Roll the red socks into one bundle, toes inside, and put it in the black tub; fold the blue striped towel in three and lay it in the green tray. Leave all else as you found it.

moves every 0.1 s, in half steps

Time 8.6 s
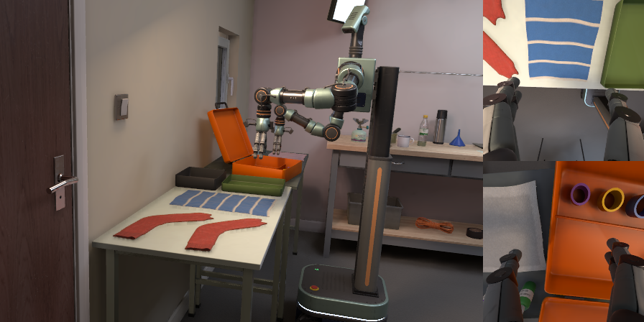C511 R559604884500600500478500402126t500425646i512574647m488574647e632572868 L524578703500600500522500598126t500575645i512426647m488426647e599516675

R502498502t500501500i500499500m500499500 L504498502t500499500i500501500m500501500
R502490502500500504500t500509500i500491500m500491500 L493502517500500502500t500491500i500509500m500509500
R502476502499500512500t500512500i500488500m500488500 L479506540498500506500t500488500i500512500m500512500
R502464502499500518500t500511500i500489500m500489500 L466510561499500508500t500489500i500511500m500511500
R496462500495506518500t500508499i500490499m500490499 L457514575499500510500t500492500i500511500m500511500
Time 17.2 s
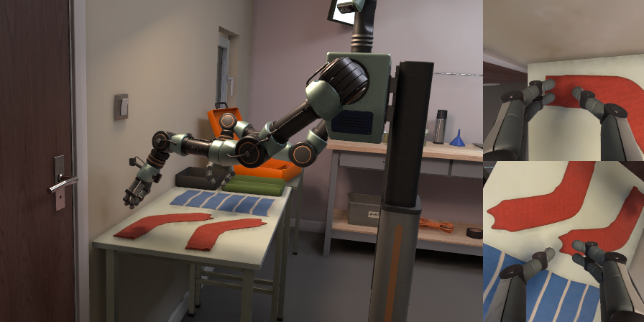C511 R482602658488592462406477475026t500478645i512521646m488521646e562569656 L414611605455590500529514595026t500522646i512479647m488479647e513553570

R502546500e498542502 L504544498e496540500
R502540498e496542502 L504538500e496540500
R502530498e494540502 L502528500e496540502
Re494524502 Le496524502
R502500500
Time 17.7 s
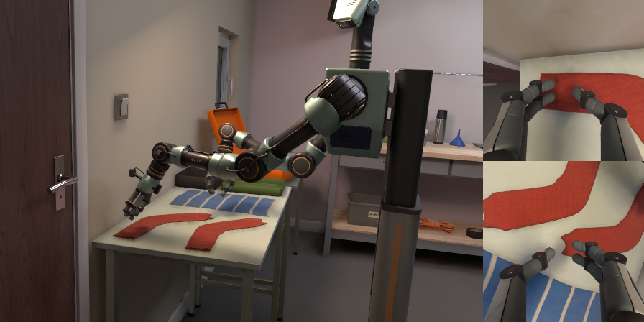C511 R482610658488592462406477475026t500478645i512521646m488521646e562580656 L414618605455589500529514595026t500522646i512479647m488479647e513564570

hold
hold
hold
R477530490506498494500 L499514484500500498500
R451560482509498489500 L496530470500500496500
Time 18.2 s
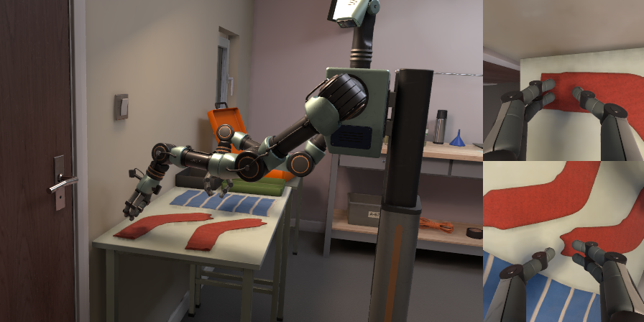C511 R479614657490593464406480474026t500478645i512521646m488521646e560578655 L414620604456590500530514594026t500522646i512479647m488479647e512563570

R440572474511496487500 L493538462500500494500
R444568476511496487500 L493536464500498494500
R461562483509498491500 L498538476
R481560491506500496500 L501544486
R498542498 L504534496
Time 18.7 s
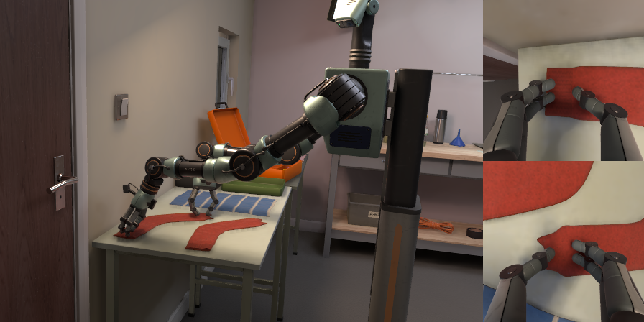C511 R469631653500596471405491471025t500479645i512521646m488521646e548568654 L412630598459591500529513595025t500521645i512479647m488479647e509562566

R502518500
L506512498500500498500
Rt500498501
Lt500503501
Rt500498501
Rt500502501i500496500m500496500 Lt500498501i500504500m500504500
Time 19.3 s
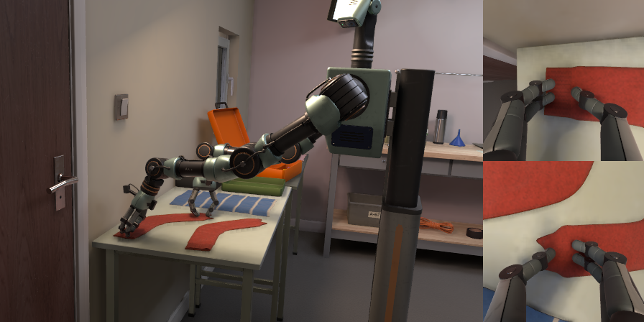C511 R469631653499596471405490471025t500479645i512521646m488521646e547567655 L413630598459591501529512595024t500520645i512479647m488479647e508561566

R500508500t500503501i500495500 L504510500t500497501i500505500m500505500
R498508500m500496500 L504508502t500496501i500505500
R496508498t500504500i500495500m500495500 L506508502t500496500i500505500m500505500
R496506498t500504500i500495500 L506508504t500495500i500505500m500505500
R496506496t500504500i500495500m500496500 L506508506t500495500i500505500m500505500
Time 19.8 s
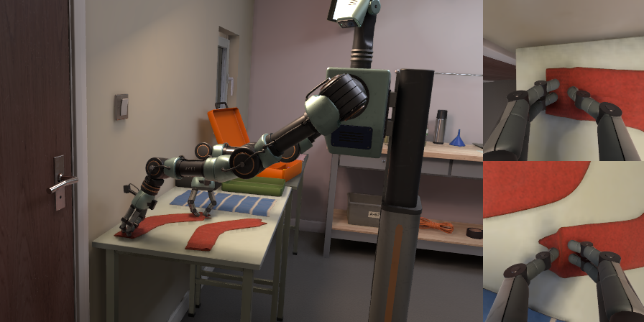C511 R467631653499596471405490471012t500485645i512514647m488514646e546566655 L413630598459591500529513595011t500514645i512487647m488484646e508561567

R496506498t500503501i500495500m500497501 L507508508t500496500i500505500m500505500
R498506498t500503501i500495500m500497501 L509508507t500496500i500505500m500499500
R498506498t500504501i500495500m500498501 L509508507t500496500i500505500m500499500
R498506498t500504500i500495500m500497501 L508508505t500496500i500505500
R498506498t500505500i500495500 L506508506t500496500i500506499m500499500
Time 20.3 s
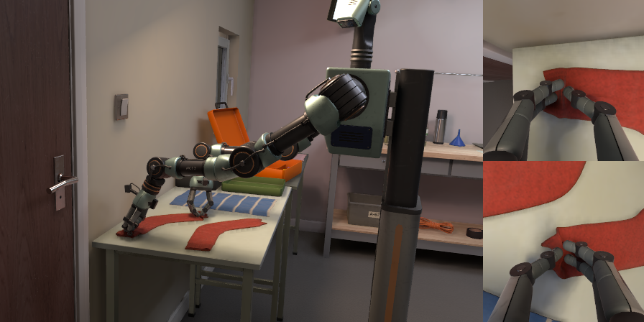C511 R466631652499596471405490471001t500490645i512507647m488508645e544564655 L413631600459591500529513595003t500508645i512493647m488483646e508560568

Rt500505500i500495500m500498501 L506508504t500496500i500506499
Rt500505500i500495500m500498501 Lt500496500i500505500m500499500
Rt500505500i500495500 Lt500495500i500505500
R504504500502500498500t500506499m500497501 L506504500502500498500t500495498i500505498m500503500
R504486498509500489500t500508496i500494497m500497499 L506486498513502489500t500483490i500515492m500514496
